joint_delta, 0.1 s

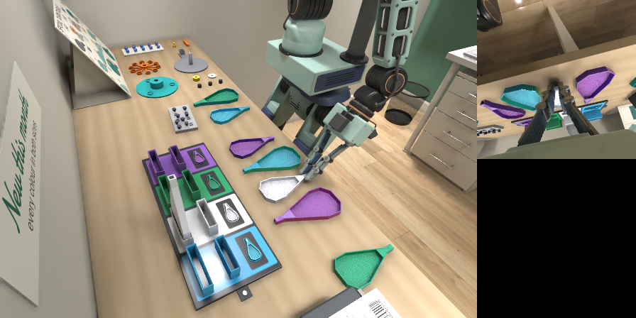R joints -76 40 7 127 -81 40 -23, 242 372 24, 58 1 -82, -1 100 0, 11. Torso joints 352. Base. Camera 658 733 543, -35 -64 -68, -89 46 3

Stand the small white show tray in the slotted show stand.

R508474507506522505471489 B500500500
